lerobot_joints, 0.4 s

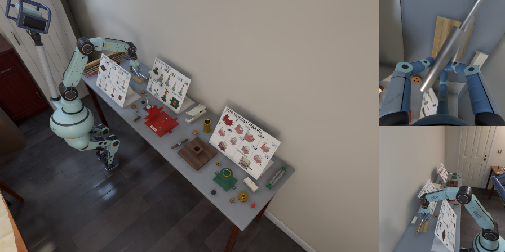R joints 10 23 84 5 59 3, 534 -87 106, 7 3 -100, 96 -28 5, 15, tips 0 -26 147, 7 8 142, -6 8 142. Torso joints 196. Base. Camera -334 -1669 1396, 44 48 -76, 72 -70 -2
{"j1.pos": 10.5, "j2.pos": 23.1, "j3.pos": 83.8, "j4.pos": 5.2, "j5.pos": 59.4, "j6.pos": 3.5, "grip.pos": 11, "thumb_x.pos": 0.0, "thumb_y.pos": -25.8, "thumb_z.pos": 146.7, "index_x.pos": 7.4, "index_y.pos": 8.0, "index_z.pos": 141.5, "middle_x.pos": -6.2, "middle_y.pos": 8.2, "middle_z.pos": 141.7, "t1.pos": 195.7, "forward.pos": 0.0, "left.pos": 0.0, "turn_left.pos": 0.0}

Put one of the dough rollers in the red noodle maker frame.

{"j1.pos": 22.9, "j2.pos": 15.9, "j3.pos": 85.6, "j4.pos": 12.3, "j5.pos": 61.4, "j6.pos": 20.5, "grip.pos": 0, "thumb_x.pos": 0.0, "thumb_y.pos": 1.2, "thumb_z.pos": 132.7, "index_x.pos": 5.4, "index_y.pos": -8.1, "index_z.pos": 136.9, "middle_x.pos": -5.5, "middle_y.pos": -8.9, "middle_z.pos": 137.1, "t1.pos": 195.7, "forward.pos": -0.1, "left.pos": 0.1, "turn_left.pos": 0.0}
